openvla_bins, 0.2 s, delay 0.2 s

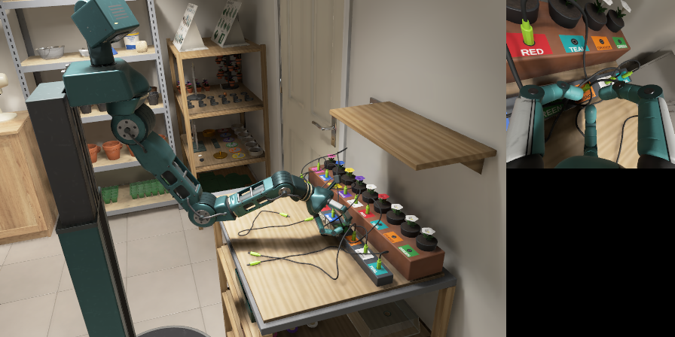R 291 180 1267, 72 67 -16, -48 33 -81, 26, tips 0 -21 137, 19 11 136, -18 10 137. Base. Camera 808, -5 -90 -43

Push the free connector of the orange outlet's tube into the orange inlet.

124 123 131 128 128 128 45 128 128 128 128 128 128 128 128 128 128 128 128
